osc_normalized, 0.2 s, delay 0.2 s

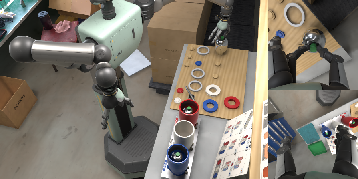R 384 -348 1368, -1 -1 -100, 0 100 -1, 126, tips 0 -75 145, 23 74 147, 0 74 147, -23 74 147. L 317 771 956, 0 0 -100, 47 88 0, 15, tips 0 18 144, 23 -91 138, 0 -14 145, -23 -91 139. Base. Camera 950 -730 2300, -48 43 -76, 76 64 -12

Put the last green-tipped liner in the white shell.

[0.000, 0.000, 0.000, 0.000, 0.000, 0.000, -1.00, 0.000, 0.000, 0.000, 0.000, 0.000, 0.000, 0.000, 0.000, 0.000, 0.000, 0.000, 0.000, 0.043, -0.151, 0.065, 0.000, 0.000, 0.000, 1.00, 0.000, 0.000, 0.000, 0.000, 0.023, 0.011, 0.000, 0.000, 0.000, 0.000, 0.018, 0.010, 0.000, 0.000, 0.000]
